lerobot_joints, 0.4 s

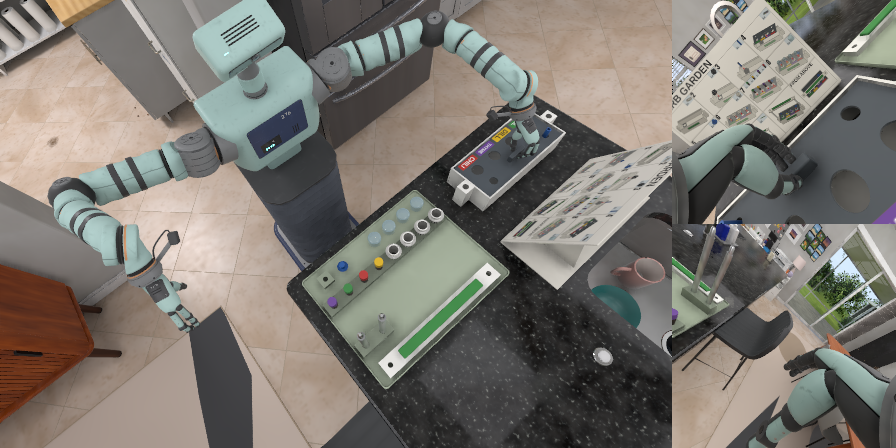R joints 108 116 -83 116 -112 84 -168, 416 -438 1189, 0 0 -100, 98 -18 0, 81, tips 13 -10 103, 18 89 104, 3 90 105. L joints 72 90 -75 72 118 -54 16, 554 533 1022, -5 -3 -100, -100 -5 5, 14, tips 13 -26 105, 20 -52 106, 5 -52 105. Torso joints 270. Base. Camera 795 -179 1904, -41 15 -90, 59 80 -13
{"right_j1.pos": 107.6, "right_j2.pos": 116.2, "right_j3.pos": -83.0, "right_j4.pos": 116.1, "right_j5.pos": -112.1, "right_j6.pos": 83.8, "right_j7.pos": -168.5, "right_grip.pos": 100, "right_thumb_x.pos": 12.6, "right_thumb_y.pos": -10.3, "right_thumb_z.pos": 103.3, "right_index_x.pos": 17.8, "right_index_y.pos": 89.0, "right_index_z.pos": 104.3, "right_middle_x.pos": 3.4, "right_middle_y.pos": 89.6, "right_middle_z.pos": 105.3, "left_j1.pos": 72.5, "left_j2.pos": 89.5, "left_j3.pos": -75.4, "left_j4.pos": 72.4, "left_j5.pos": 118.4, "left_j6.pos": -54.4, "left_j7.pos": 15.8, "left_grip.pos": 17, "left_thumb_x.pos": 12.8, "left_thumb_y.pos": -25.8, "left_thumb_z.pos": 105.0, "left_index_x.pos": 20.3, "left_index_y.pos": -52.2, "left_index_z.pos": 105.7, "left_middle_x.pos": 5.3, "left_middle_y.pos": -52.4, "left_middle_z.pos": 104.7, "t1.pos": 269.9, "forward.pos": 0.0, "left.pos": 0.0, "turn_left.pos": 0.0}

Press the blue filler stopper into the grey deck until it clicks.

{"right_j1.pos": 107.6, "right_j2.pos": 116.1, "right_j3.pos": -83.1, "right_j4.pos": 116.0, "right_j5.pos": -112.1, "right_j6.pos": 83.7, "right_j7.pos": -168.4, "right_grip.pos": 100, "right_thumb_x.pos": 12.6, "right_thumb_y.pos": -10.3, "right_thumb_z.pos": 103.3, "right_index_x.pos": 17.8, "right_index_y.pos": 89.0, "right_index_z.pos": 104.3, "right_middle_x.pos": 3.4, "right_middle_y.pos": 89.6, "right_middle_z.pos": 105.3, "left_j1.pos": 78.4, "left_j2.pos": 92.5, "left_j3.pos": -78.1, "left_j4.pos": 87.2, "left_j5.pos": 111.2, "left_j6.pos": -55.1, "left_j7.pos": 28.3, "left_grip.pos": 48, "left_thumb_x.pos": 12.7, "left_thumb_y.pos": -13.2, "left_thumb_z.pos": 104.0, "left_index_x.pos": 20.3, "left_index_y.pos": -64.9, "left_index_z.pos": 104.8, "left_middle_x.pos": 5.3, "left_middle_y.pos": -64.8, "left_middle_z.pos": 105.2, "t1.pos": 270.2, "forward.pos": -0.1, "left.pos": 0.0, "turn_left.pos": 0.0}
